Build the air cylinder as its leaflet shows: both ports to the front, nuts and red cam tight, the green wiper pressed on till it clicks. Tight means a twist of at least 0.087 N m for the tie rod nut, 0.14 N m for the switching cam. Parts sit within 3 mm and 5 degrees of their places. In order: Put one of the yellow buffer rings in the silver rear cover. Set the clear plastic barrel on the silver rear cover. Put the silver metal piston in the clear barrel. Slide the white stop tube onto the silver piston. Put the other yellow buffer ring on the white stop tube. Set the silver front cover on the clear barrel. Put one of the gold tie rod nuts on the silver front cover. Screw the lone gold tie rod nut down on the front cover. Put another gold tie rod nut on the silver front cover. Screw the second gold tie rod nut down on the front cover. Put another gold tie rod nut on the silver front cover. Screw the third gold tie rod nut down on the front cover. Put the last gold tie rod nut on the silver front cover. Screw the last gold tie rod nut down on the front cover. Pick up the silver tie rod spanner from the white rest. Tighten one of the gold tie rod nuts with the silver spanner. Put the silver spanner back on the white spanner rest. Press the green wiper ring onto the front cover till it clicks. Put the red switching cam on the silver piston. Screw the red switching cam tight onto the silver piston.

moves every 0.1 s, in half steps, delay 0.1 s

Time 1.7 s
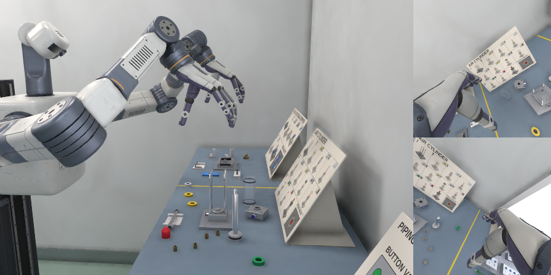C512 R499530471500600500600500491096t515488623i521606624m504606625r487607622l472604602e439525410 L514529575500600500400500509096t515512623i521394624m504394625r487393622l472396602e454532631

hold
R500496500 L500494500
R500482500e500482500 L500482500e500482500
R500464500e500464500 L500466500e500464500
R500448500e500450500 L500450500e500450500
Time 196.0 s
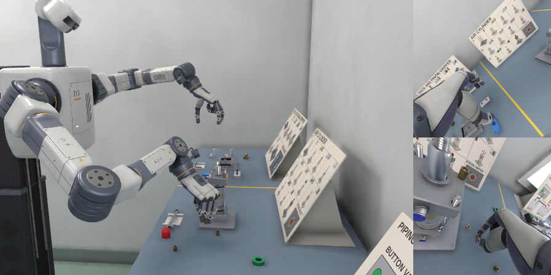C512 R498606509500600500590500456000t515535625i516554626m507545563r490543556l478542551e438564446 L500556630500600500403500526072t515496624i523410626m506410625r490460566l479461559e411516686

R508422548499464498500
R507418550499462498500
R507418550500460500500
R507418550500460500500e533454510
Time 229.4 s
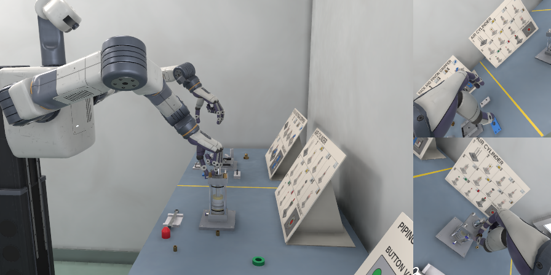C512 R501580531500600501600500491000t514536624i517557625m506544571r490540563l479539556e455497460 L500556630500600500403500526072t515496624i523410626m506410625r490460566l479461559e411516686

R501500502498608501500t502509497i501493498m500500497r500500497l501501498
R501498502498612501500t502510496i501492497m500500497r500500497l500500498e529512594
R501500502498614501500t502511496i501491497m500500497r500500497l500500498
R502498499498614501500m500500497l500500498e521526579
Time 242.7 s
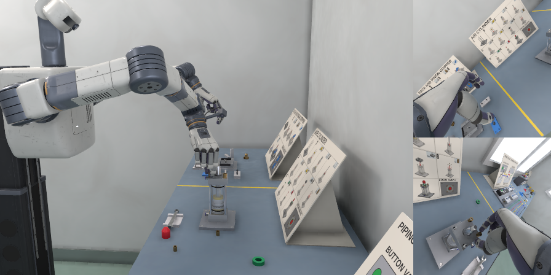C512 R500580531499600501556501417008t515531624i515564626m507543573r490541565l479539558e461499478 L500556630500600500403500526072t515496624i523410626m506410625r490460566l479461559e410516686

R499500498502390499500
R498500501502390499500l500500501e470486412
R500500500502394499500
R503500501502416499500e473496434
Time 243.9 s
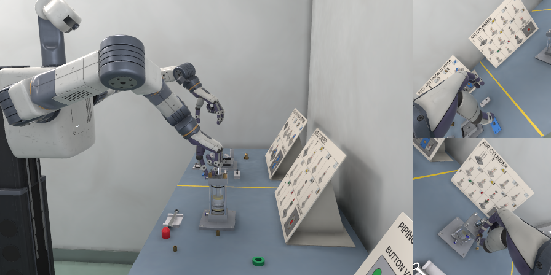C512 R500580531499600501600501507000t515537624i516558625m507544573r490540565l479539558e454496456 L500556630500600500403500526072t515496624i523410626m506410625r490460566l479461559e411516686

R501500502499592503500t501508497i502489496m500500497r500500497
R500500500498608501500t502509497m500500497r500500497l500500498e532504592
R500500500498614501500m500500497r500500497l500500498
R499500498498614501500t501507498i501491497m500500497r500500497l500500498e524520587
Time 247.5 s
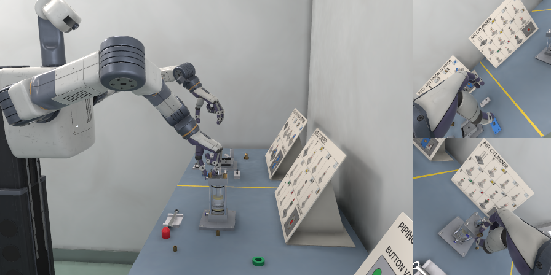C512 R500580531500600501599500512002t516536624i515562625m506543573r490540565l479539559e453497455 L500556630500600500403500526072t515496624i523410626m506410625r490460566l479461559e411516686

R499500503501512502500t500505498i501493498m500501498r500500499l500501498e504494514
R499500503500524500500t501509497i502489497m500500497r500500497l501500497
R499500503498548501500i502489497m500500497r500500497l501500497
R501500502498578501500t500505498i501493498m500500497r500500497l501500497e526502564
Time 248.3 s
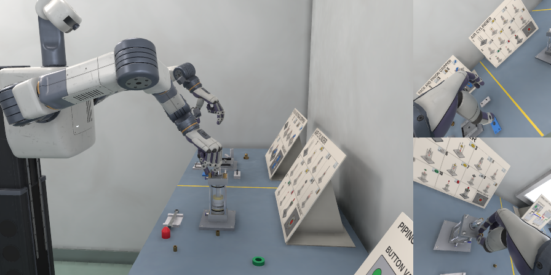C512 R501580532499600501580501441000t515539623i516559625m506544568r490540560l479539554e460498475 L500556630500600500403500526072t515496624i523410626m506410625r490460566l479461559e411516686

R495500496497612502500t502504499i501494498m500500497r500501498
R496500498497614502500t501505498i501492497m500500497l500501499
R496502501499614503500t500507498m500501498r500501498l500501499e513542556
R496502501499614503500t500508497i500491497m500501498l500501499
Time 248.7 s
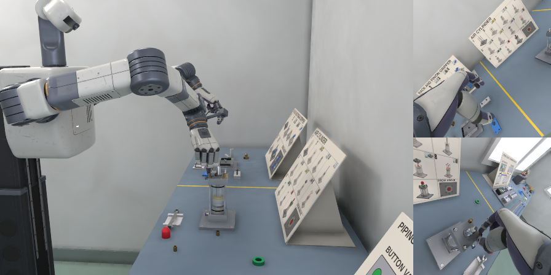C512 R501580531500600501529501404000t516538623i517559625m506544565r490541558l479540553e463503485 L500556630500600500403500526072t515496624i523410626m506410625r490460566l479461559e411516686

R493500500499598503500r500501499l500501499
R489502502499570503500i501492498l500501499e502504535
R491500504501540502500r499501499e493466533
R496498501500518500500r499501499e493462526
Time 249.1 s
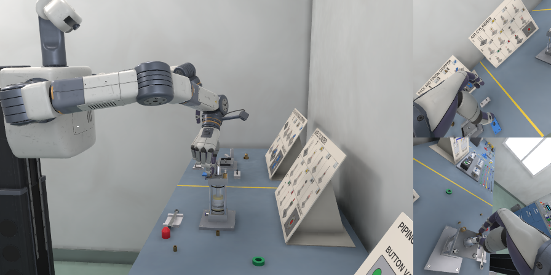C512 R500581531499600501462500407000t517538623i516558625m506545563r490542557l478542551e464506494 L501556630500600500403500526072t515496624i523410626m506410625r490460566l479461559e411516686

R497500499500506500500
hold
hold
hold
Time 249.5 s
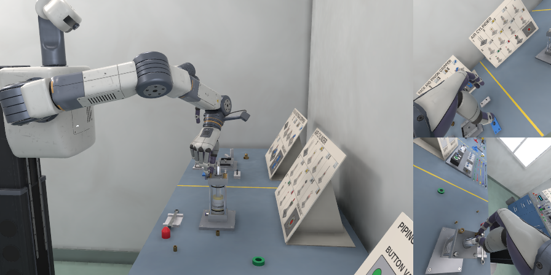C512 R500580532499600500457500409000t517538623i516558625m506545563r490542556l478542551e463504496 L500556630500600500403500526072t515496624i523410626m506410625r490460566l479461559e410516686

R500500500t499507498i501494498
Rt499502499i500498499
Rt500499500i500501500
Rt500497500i500503500
Ri500503500
Rt500498500
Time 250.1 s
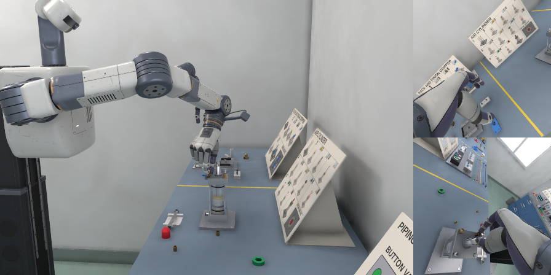C512 R500580532499600500458500409003t517535623i516561625m506545563r490542556l478542551e463504496 L500556630500600500403500526072t515496624i523410626m506410625r490460566l479461559e411516686

Rt499497500i499501500m500500502r500498502l500499501
R502498499500498500500t499496501i499502501m500499507r500498506l501498505
R502494499500494500500m500500505l500499503e501506490
R502484499500486500500m500500503l501498503e502506484
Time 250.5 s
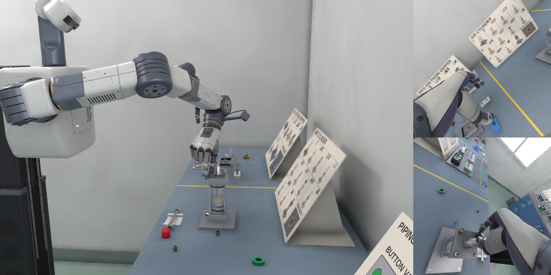C512 R500580531499600500459500409008t516531624i515564626m506544568r490540561l478540555e463504495 L500556630500600500403500526072t515496624i523410626m506410625r490460566l479461559e410516686

R500478500500480500500t499497500i500502500m500498504r500500502l501499504e500504478
R501468497500472500500m500498504r500500502e499494477
R502464496500470500500r500500502
R505460497502468499500m500501502r500500502l500500502
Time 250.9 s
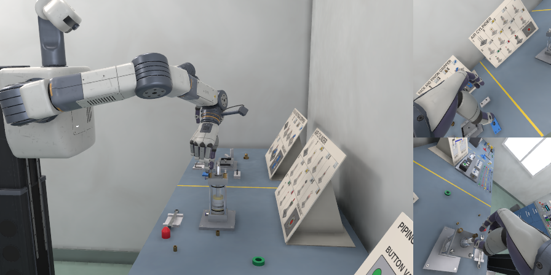C512 R500574531499600501475500403011t515528624i516566626m506542572r490540564l479539558e463504491 L500556630500600500403500526072t515496624i523410626m506410625r490460566l479461559e411516686

R503462498501470497500r500500502e491460489
R502470499499478498500e491466494
R502480499500486500500m500501501
R502492499500494500500
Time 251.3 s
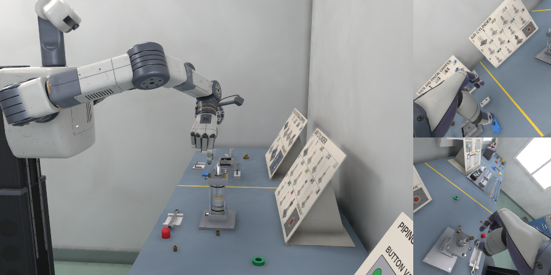C512 R501569531500600501490501401012t515528624i516566626m507543573r490540566l478539560e462498490 L500556630500600500403500526072t515496624i523410626m506410625r490460566l479461559e411516686

hold
hold
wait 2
Lt500502500i499498500m500506499
Lt500506500i497493500m499523491
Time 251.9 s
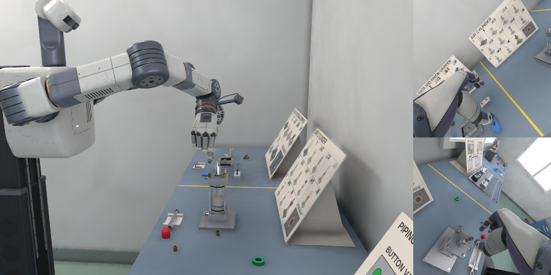C512 R501568531500600501491501400012t515528624i516566626m507544574r490540566l478539560e462497489 L500556630500600500403500526071t515497624i523409626m506411625r490460566l479461559e410516686

Lt500512500i494488499m499542469
Lt500513499i493488498m500537456
Lm501519462
Lm501504482
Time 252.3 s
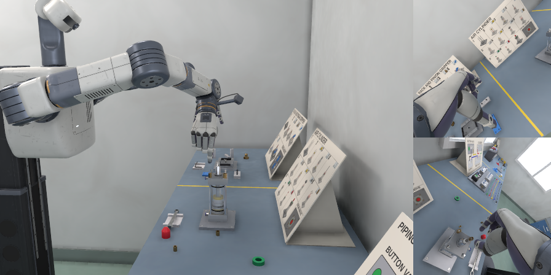C512 R501568531500600501491501400012t515528624i516566626m507544574r490540566l478539560e462498489 L500556630500600500403500526070t515511623i516395624m505456581r490460566l479461559e410516686

Lm501500494
Lt500501500m500500498
R499500498500498500500
R497500492500494500500
R496498483500490500500 L499500498
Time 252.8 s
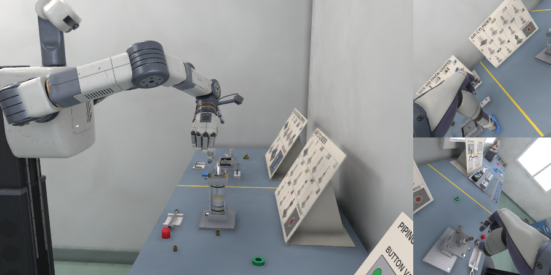C512 R501568530500600501492501400012t515528624i516566626m507544574r490540566l478539560e462497489 L500556630500600500403500526072t515512623i515394624m506456574r490460566l479461559e410516686

R494494466500482500500 L501500490
R491492451500472500500 L501502476t500493502i500505502
R489490436500464500500 L503504447500498500500t500486502i500511502
R486490428500458500500 L505506420500496500500t500487501i500512501e550464481
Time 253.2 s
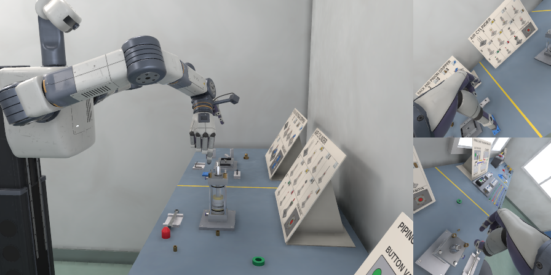C512 R499567522500600501509501400012t515528624i516566626m507544574r490540566l478539560e460494479 L500556626500600500403500526063t514506625i515401626m506456574r490460566l479461559e413514685

R486490425500456500500e467470411 L505510396500494500500t501491500i500512500
R486490425500456500500e461470413 L506510383i500510500
R485488426500458500500 L506512376500496500500t500499498i500511500
R485488426498458501500 L506512376500494500500t500498498i500511500
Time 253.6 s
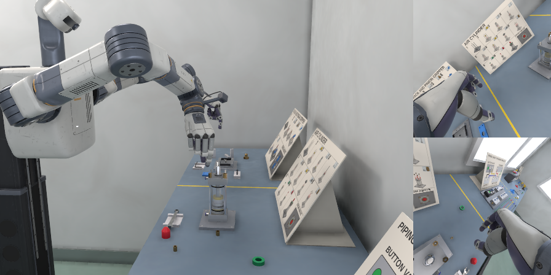C512 R496565508500600501537501407012t515528624i516566626m507544574r490540566l478539560e453489462 L502558605500600500403500523045t515496625i515416626m506456574r490460566l479461559e428505678

R486488428500458500500 L505512377500494500500t500491500i500511500
R486490428500456500500 L506510376500494500500t500489500i500512500e596460417
R485490426500456500500 L505512374t500489500i500506500e594462406
R485490426500458500500 L506510376500496500500t500491500i500506500e587468399
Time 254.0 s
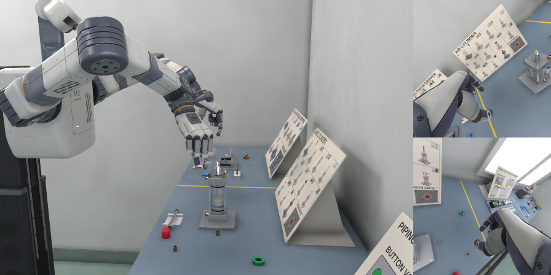C512 R494563494500600500562500421012t515528624i516566626m507544574r490540566l478539560e442487444 L503560581500600501402500519028t515485625i515429626m506456574r490460566l479461559e447498662

R485488426500458500500 L506512376499496498500t500490500e582478393
R486490428500458500500 L506512379499494498500t500500499e573484389
R486488428500456500500 L505512377498494501500t500490498i501512497m500500499r500499498l500499499e566488382
R485490426500456500500 L506510376498494501500t500496500i500501500m501500500r500499500l500499500e557494380
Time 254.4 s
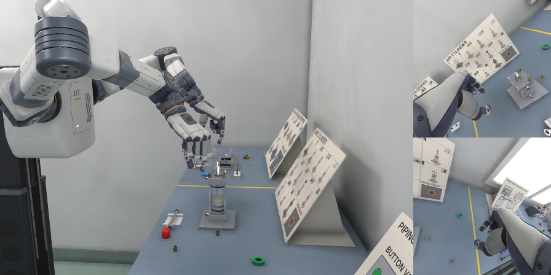C512 R491561480499600500581501442012t515528624i516566626m507544574r490540566l478539560e427490427 L504563558500600500401500516017t515478624i516435625m506456574r490460566l479461559e461494641

R485488426500458500500 L505510374500494500500m500500501l500500501e551502378
R485490426500458500500e400560429 L505512374t500497500i500501500m500500501l500500501e542504376
R486490428502458499500 L505512377500496500500t500499500i500498500e531508376
R485490426502456499500 L507512380499496498500i499498500e522510377
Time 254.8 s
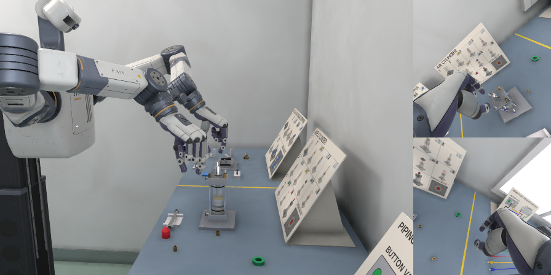C512 R488559466499600500594501466012t515528624i516566626m507544574r490540566l478539560e408500414 L505565534500600500401500513011t515473624i516436625m506456575r490459566l479461560e470495617

R486488425499456498500 L505518384499494498500e515518382
R486488428499458498500 L505528396e510526392
R485490431500460500500 L503554421500496500500i500499500e507538413
R488490438500462500500 L505576449e507548438
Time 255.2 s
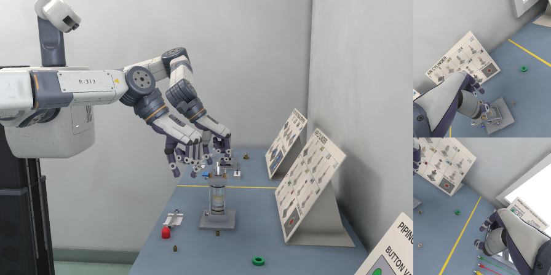C512 R486557454500600500600500491012t515528624i516566626m507544574r490540566l478539560e395508408 L506569515500600500400500510013t515473624i515434625m506456575r490459566l479461560e472497601

R491494453500472500500 L502602477e509560463
R495494470500480500500 L502616492e508564473
R498496487 L501622502
L501618502
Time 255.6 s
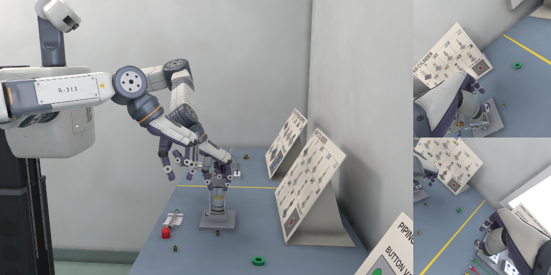C512 R484556446500600500600500509012t515528624i516566626m507544574r490540566l478539560e385514407 L506591510500600500400500509013t515473624i515433625m506456575r490459566l479461560e474511590

L500604500e506584494
L500584500e501578502
L498556501e499554503
L499534503e499526498
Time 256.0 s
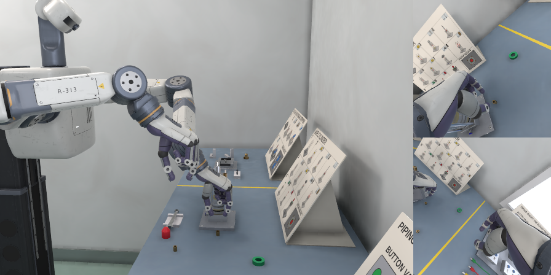C512 R484556445500600500600500509012t515528624i516566626m507544574r490540566l478539560e386514407 L506608510500600500400500509013t515473624i515433625m506456575r490459566l479461560e474525589

L500514500
hold
hold
R500500500
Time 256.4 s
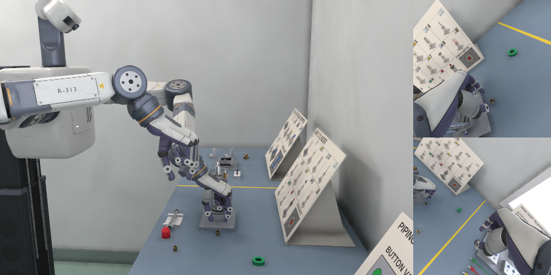C512 R484556445500600500600500509012t515528624i516566626m507544574r490540566l478539560e386514407 L506610510500600500400500509013t515473624i515433625m506456575r490459566l479461560e474526589

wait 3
L500504500
L500510500e499522506
L500522500e498538511
L499530503
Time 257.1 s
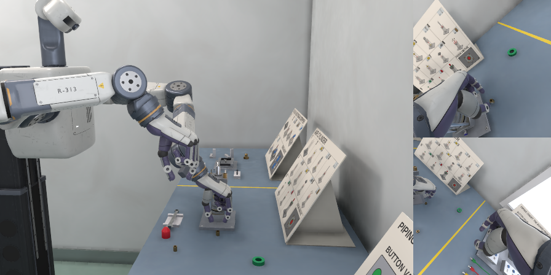C512 R484556445500600500600500509012t515528624i516566626m507544574r490540566l478539560e386514407 L506611510500600500400500509013t515473624i515433625m506456575r490459566l479461560e474527589

L499536503
L501532502
L500528500
L500522500
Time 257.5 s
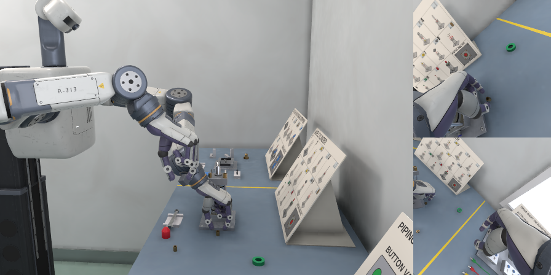C512 R484556445500600500600500508012t515528624i516566626m507544574r490540566l478539560e386514407 L506617511500600500400500509013t515473624i515433625m506456575r490459566l479461560e473535589

L500516500
L500510500e497516499
Le498514504
hold
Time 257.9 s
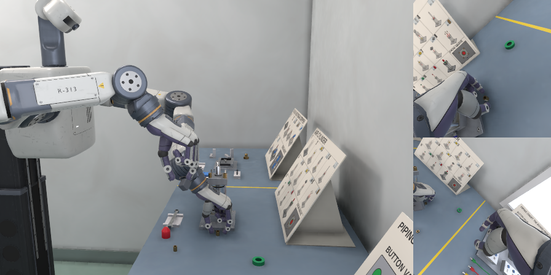C512 R484556445500600500600500509012t515528624i516566626m507544574r490540566l478539560e386514407 L506620511500600500400500509013t515473624i515433625m506456575r490459566l479461560e473537589

hold
L500500500
Lt500496500i500505500
hold
Lt499496500i500505500
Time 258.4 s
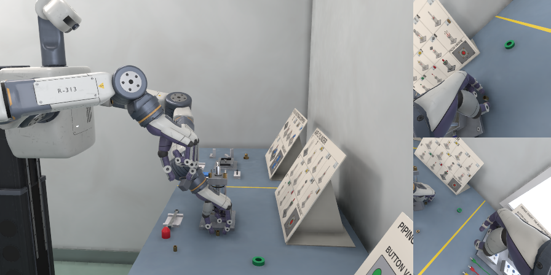C512 R484556445500600500600500509012t515528624i516566626m507544574r490540566l478539560e386514407 L506620511500600500400500509009t515470624i515437625m506456575r490459566l479461560e473538589

Lt499496500i500505500
Li501505500
Lt500496500i500505500
Lt501496500i501505500
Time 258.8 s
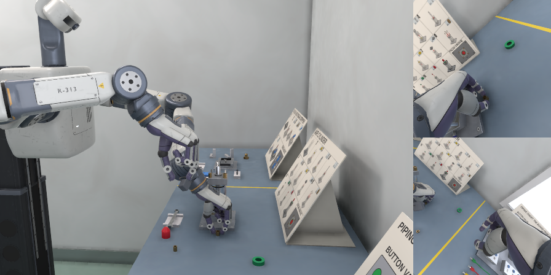C512 R484556445500600500600500509012t515528624i516566626m507544574r490540566l478539560e386514407 L506620511500600500400500509002t515466624i516442626m506456575r490459566l479461560e473538589

Lt501496500i501506500
Lt501497499i501504498m500500499r500500499
L500500500t500493497i501508496m500500497r500500497l500500497
L500496500t500492497i501508496l501500497
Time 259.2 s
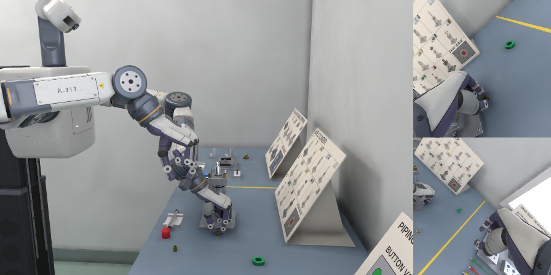C512 R484556445500600500600500509012t515528624i516566626m507544574r490540566l478539560e386514407 L506620511500600500400500509000t515466624i516444625m506456573r490459565l479461559e473538589

L500490500t500490497i501509497m500500497r500500497
L500480500t501491498m500500497r499500497l501499498
L500472500t501494499i501505499m500500497l500500498
L502468499t500500502i499499502m500500504r500500504l500501503
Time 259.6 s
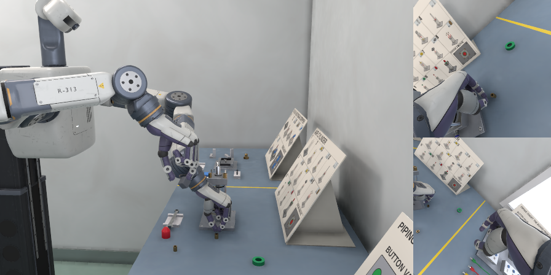C512 R484556445500600500600500509012t515528624i516566626m507544574r490540566l478539560e386514407 L506616511500600500400500509000t515460623i517449624m506456569r490459561l479460555e473536590

L500472500t500499501i500500501l500501504
L500480500t500497500
Lt501496499i501504499r500500501
Lt501492498i501508498m500500498r500500498l500499499
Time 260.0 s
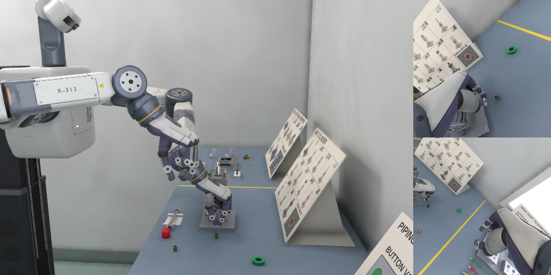C512 R484556445500600500600500509012t515528624i516566626m507544574r490540566l478539560e386514407 L506612511500600500400500509000t515460624i517448626m506456574r490459566l479461559e473534591

Lt502489496i502512495m500500497r500500497l500500497
Lt501488496i502513495m500500497r500500497l501500497
Lm500500497r500500497l501499497
Lm500500497r500500497l501499498
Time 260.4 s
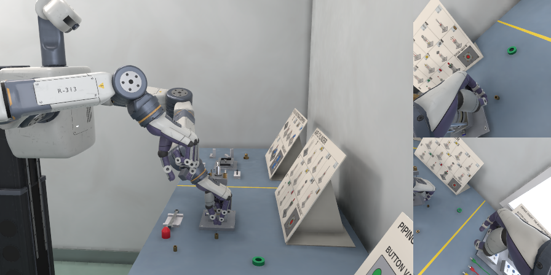C512 R484556445500600500600500509012t515528624i516566626m507544574r490540566l478539560e386514407 L506612511500600500400500509000t514459624i517450625m506456571r490460563l479461556e473534591

Lt502488496m500500497r500500497l500500498
Lm500500497r500500497l500500498
Lm500500497l500500498
Lm500500497r500499497l500499498
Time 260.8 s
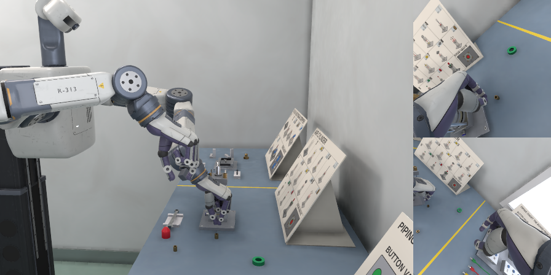C512 R484556445500600500600500509012t515528624i516566626m507544574r490540566l478539560e386514407 L506612511500600500400500509000t514459624i517450625m506456567r491460559l479460554e473534591

Lt502489496i502511496
Lt502495498i501505498m500500501r500500501l500500501
Lt501506500i499492501m500500506r499500504l501501504
Lt501512500i498481502m500500509r499501508l501502505
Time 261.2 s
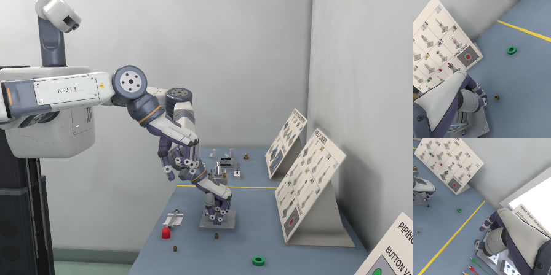C512 R484556445500600500600500509012t515528624i516566626m507544574r490540566l478539560e386514407 L506612511500600500400500509000t515462624i517450625m506456567r490459559l479460554e473534591

Lt500511500i498485500l500501505
Lt500508500i499489499r500500504
hold
Li500497500l500500501
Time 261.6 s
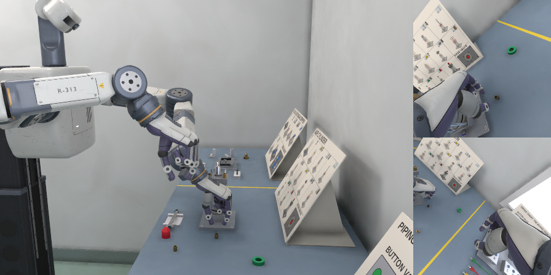C512 R484556445500600500600500509012t515528624i516566626m507544574r490540566l478539560e386514407 L506612511500600500400500509013t515473624i515434626m506456574r490460566l479461559e473534591

hold
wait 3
L499498496500496500500
L497496492500490500500
L495492482500482500500
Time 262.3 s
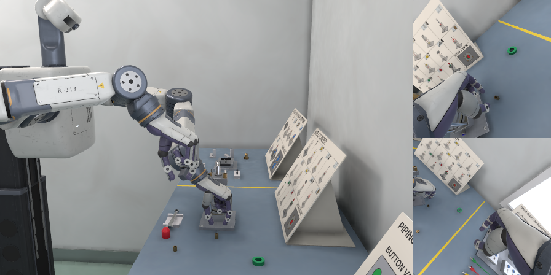C512 R484556446500600500600500509012t515528624i516566626m507544574r490540566l478539560e386514407 L506612510500600500400500507014t515473624i515433626m506456574r490460566l478461559e473534590

L496488479500476500500e491522468
L495488477500478500500e489530476
L496492486500484500500e491528479
L497496492500492500500
